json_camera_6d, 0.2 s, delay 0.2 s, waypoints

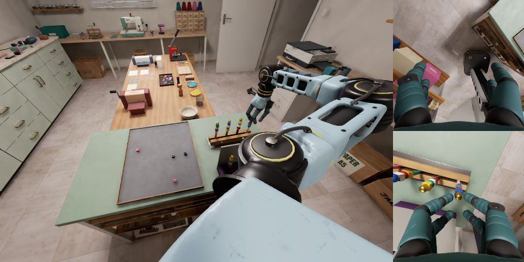R 293 -62 700, 1 72 70, 88 -34 33, 18, tips 18 -17 131, 19 17 131, -19 17 131, -19 -17 131. L -471 278 92, 0 70 72, 58 -58 57, 112, tips 19 66 131, 19 -66 131, -19 -66 131, -19 66 131. Base. Head -54 46. Camera 618, 0 -70 -72
{"right": {"position": [0.293, -0.062, 0.700], "rotation": [-0.471, -0.611, 0.637, 0.882, -0.336, 0.329], "gripper": 0.018, "thumb": [0.018, -0.017, 0.131], "index": [0.019, 0.017, 0.131], "middle": [-0.019, 0.017, 0.131], "ring": [-0.019, -0.017, 0.131]}, "left": {"position": [-0.471, 0.278, 0.092], "rotation": [-0.813, -0.417, 0.406, 0.582, -0.583, 0.566], "gripper": 0.112, "thumb": [0.019, 0.066, 0.131], "index": [0.019, -0.066, 0.131], "middle": [-0.019, -0.066, 0.131], "ring": [-0.019, 0.066, 0.131]}, "base": [0.000, 0.000, 0.000], "head": [-0.950, 0.801]}

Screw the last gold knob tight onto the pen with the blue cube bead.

{"right": {"position": [0.301, -0.069, 0.707], "rotation": [-0.921, -0.257, 0.293, 0.389, -0.660, 0.643], "gripper": 0.017, "thumb": [0.018, -0.017, 0.131], "index": [0.019, 0.017, 0.131], "middle": [-0.019, 0.017, 0.131], "ring": [-0.019, -0.016, 0.131]}, "left": {"position": [-0.472, 0.278, 0.092], "rotation": [-0.813, -0.417, 0.406, 0.582, -0.584, 0.566], "gripper": 0.112, "thumb": [0.019, 0.066, 0.131], "index": [0.019, -0.066, 0.131], "middle": [-0.019, -0.066, 0.131], "ring": [-0.019, 0.066, 0.131]}, "base": [0.000, 0.000, 0.001], "head": [-0.949, 0.801]}
